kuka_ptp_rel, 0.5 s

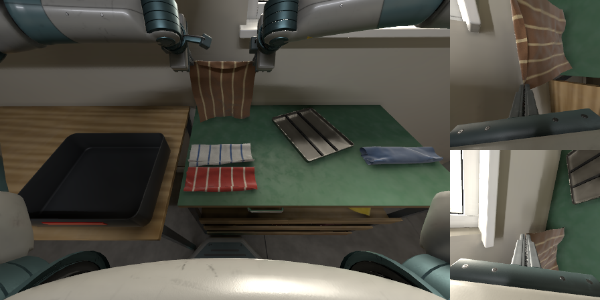R joints 119 30 -109 111 -122 71 1, 741 -123 307, 79 0 -62, -62 1 -79, 3. L joints 112 34 -100 112 56 -77 -5, 743 126 309, 79 0 -61, -61 0 -79, 2. Torso joints 634. Base. Head 0 52. Camera 135 -7 552, 61 0 -79, 0 -100 -1

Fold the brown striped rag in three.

R: PTP_REL {A1 -0.33, A2 0.41, A3 -0.08, A4 -0.14, A5 -0.36, A6 -0.49, A7 -0.08}
R: GRIP(5.3)
L: PTP_REL {A1 -0.12, A2 -0.59, A3 -0.10, A4 -0.62, A5 0.06, A6 -0.06, A7 -0.20}
L: GRIP(0.0)
SET_base({forward -1.1, left 0.1, turn_left -0.05})
